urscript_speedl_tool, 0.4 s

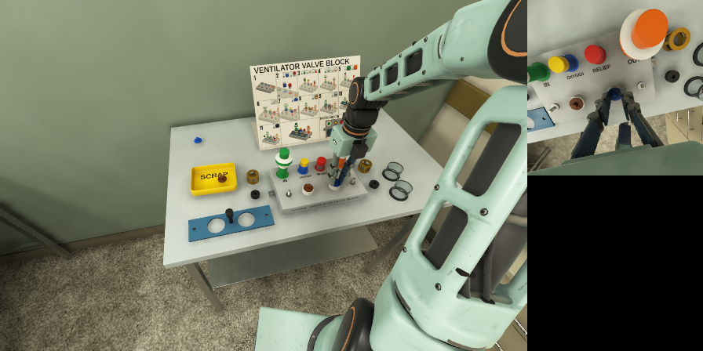R 228 533 460, 0 100 0, 97 0 23, 24. Base. Camera 610, 0 75 66, 100 0 0

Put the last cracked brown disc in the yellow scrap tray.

speedl(in_tool([-0.001, -0.017, -0.045, 0.00, 0.00, 0.00]), a=5)
rq_move(211)
set_base([0.000, 0.000, 0.000])
